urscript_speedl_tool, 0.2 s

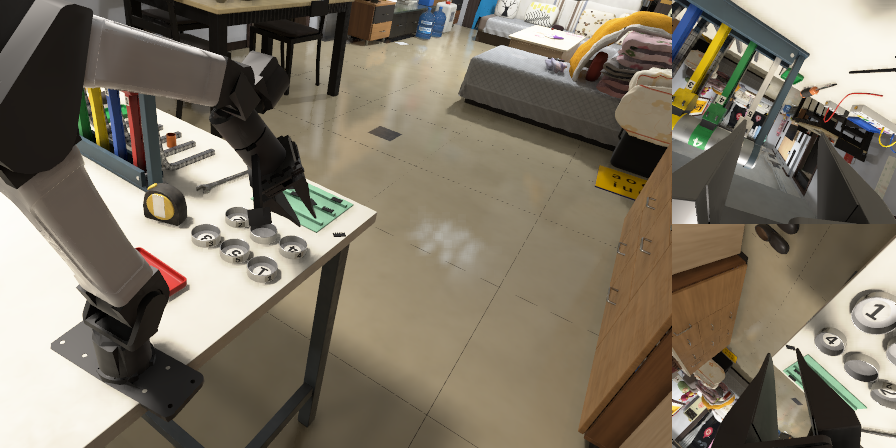R 5 390 579, 55 80 26, -80 59 -12, 25. L -659 336 818, 48 47 74, -87 28 40, 75. Camera 511, 8 56 82, 99 -14 0

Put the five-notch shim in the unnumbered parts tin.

speedl(in_tool([-0.106, -0.036, 0.111, -0.03, 0.12, 1.58]), a=5) # right
rq_move(169) # right
speedl(in_tool([0.000, 0.000, 0.000, 0.00, 0.00, 0.00]), a=5) # left
rq_move(0) # left
